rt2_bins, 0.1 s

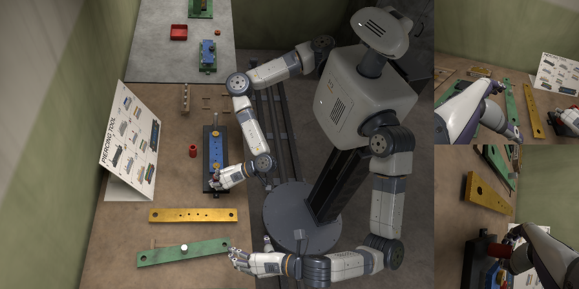R 534 4 74, 34 -63 -69, 89 45 2, 28, tips 13 25 125, 24 67 125, 6 68 125, -10 43 56, -23 42 51. L 543 342 227, 7 -77 -64, -100 -9 0, 96, tips 15 12 123, 21 -106 124, 4 -106 125, -13 -107 122, -28 -104 102. Base. Camera 788 676 1219, -21 -58 -79, -96 28 4

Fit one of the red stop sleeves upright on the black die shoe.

0 128 128 128 128 128 128 171 128 126 128 128 130 128 128 130 128 128 128 128 128 128 128 128 128 128 128 128 128 0 128 128 128 128 128 128 128 128 128 128 128 128 128 128 128 128 128 128
